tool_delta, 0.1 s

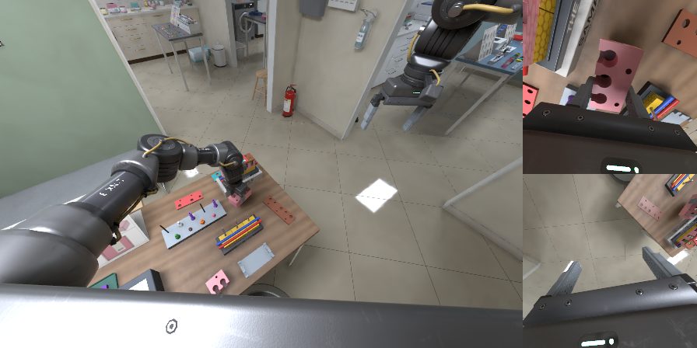R 358 304 420, 0 100 0, -100 0 4, 110. L -116 738 445, 0 100 0, 78 0 -62, 54. Base. Camera 1619, 0 78 62, 100 0 0

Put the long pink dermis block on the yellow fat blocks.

R500500500 L488508474499500473489 B500500500
